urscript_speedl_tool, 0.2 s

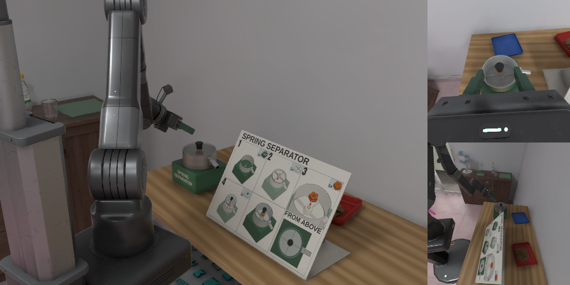R -102 545 1512, 62 57 53, 65 0 -76, 60. Base. Camera 777, 0 37 93, 100 0 0

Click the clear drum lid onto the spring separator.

speedl(in_tool([0.035, 0.001, -0.092, 0.00, 0.00, 0.00]), a=5)
rq_move(116)
set_base([0.000, 0.000, 0.00])
